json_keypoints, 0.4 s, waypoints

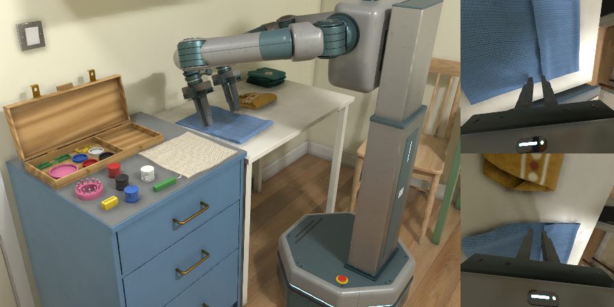R 556 96 799, -37 0 -93, -93 -3 37, 22. L 542 296 798, -38 1 -92, -92 -3 38, 21. Base. Camera -596 1575 1548, 55 -69 -46, -78 -63 1
{"right": {"points": [601.0, 95.3, 910.1, 575.5, 96.3, 791.0, 536.7, 94.8, 806.7]}, "left": {"points": [588.3, 295.3, 909.1, 523.4, 295.4, 806.1, 561.6, 296.7, 790.3]}, "base": [0.0, 0.0, 0.000]}

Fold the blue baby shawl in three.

{"right": {"points": [606.1, 95.6, 937.6, 598.2, 96.5, 815.7, 554.7, 95.0, 826.9]}, "left": {"points": [594.3, 296.7, 937.2, 541.5, 296.4, 827.0, 585.9, 297.7, 815.3]}, "base": [0.0, -0.1, 0.000]}
